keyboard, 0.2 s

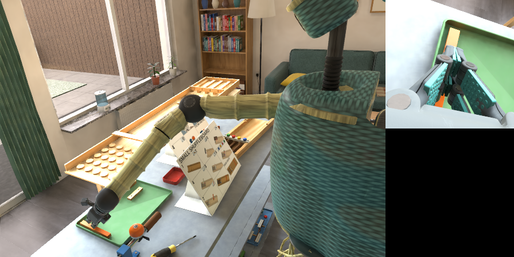R -507 880 944, -54 77 33, 51 -1 86, 0. Base. Camera 928, -4 44 90, 100 8 0

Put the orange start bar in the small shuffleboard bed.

> f3 w1
